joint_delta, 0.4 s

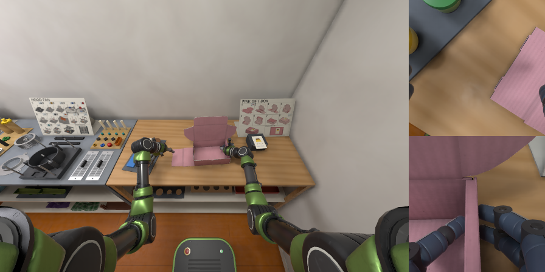R joints 2 16 71 53 -56 41, 735 -165 39, 81 1 -59, 10 -99 11, 6, tips 0 -17 145, 12 7 146, -12 6 145. L joints 11 12 100 33 -85 110, 599 274 95, 22 13 -97, 51 -86 0, 126, tips 0 75 145, 12 -74 147, -12 -74 147. Torso joints 654. Base. Head 0 48. Camera 106 2 839, 67 0 -74, 0 -100 0

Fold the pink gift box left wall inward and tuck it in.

R499488463571552414494t500504498i500496499m500499500 L464525445338488595500i500500500m500500500 T499 B500500500 E501500
